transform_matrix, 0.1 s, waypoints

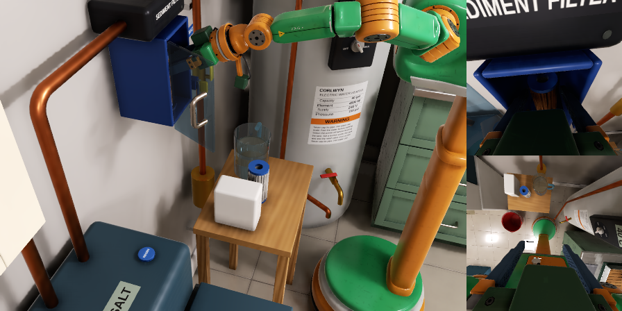R 228 20 1212, 0 0 -100, 0 -100 0, 80. L 597 359 1130, 89 0 -46, 0 -100 0, 67. Camera 217 1123 1593, 22 -74 -64, -96 -30 1
right matrix: 1.000 0.000 0.000 0.228 0.000 -1.000 0.000 0.020 0.000 0.000 -1.000 1.212; gripper: 0.080
left matrix: 0.462 -0.001 0.887 0.597 -0.003 -1.000 0.000 0.359 0.887 -0.003 -0.462 1.130; gripper: 0.067

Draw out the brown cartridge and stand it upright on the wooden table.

right matrix: 1.000 0.000 -0.001 0.228 0.000 -1.000 0.001 0.020 -0.001 -0.001 -1.000 1.212
left matrix: 0.456 0.000 0.890 0.615 -0.003 -1.000 0.002 0.359 0.890 -0.003 -0.456 1.130
